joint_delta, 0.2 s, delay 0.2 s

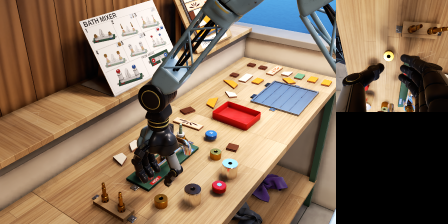R joints -10 32 0 113 0 34 10, 656 102 105, 2 0 -100, 100 -1 2, 42, tips 0 -33 176, 30 30 178, 0 32 178, -30 30 178. Torso joints 574. Camera 110 793 820, 52 -70 -49, -81 -59 -2

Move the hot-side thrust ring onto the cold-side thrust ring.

R549513498384499594449496t500503500i500498500m500498500r500499500
